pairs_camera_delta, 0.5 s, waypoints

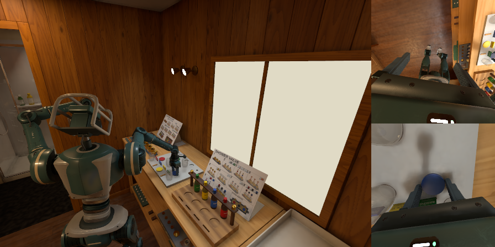R -87 406 1392, 0 94 35, 53 29 -79, 59. L -669 55 1192, 0 94 34, 99 -6 15, 110. Base. Camera 893, 0 -94 -34

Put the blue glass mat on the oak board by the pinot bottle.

R: position x=+0 y=-12 z=-4 rotation rx=+0.1 ry=+0.0 rz=+0.0 grip=-13 | L: position x=+0 y=+0 z=+0 | base forward=+0 left=+0 turn_left=+0.0
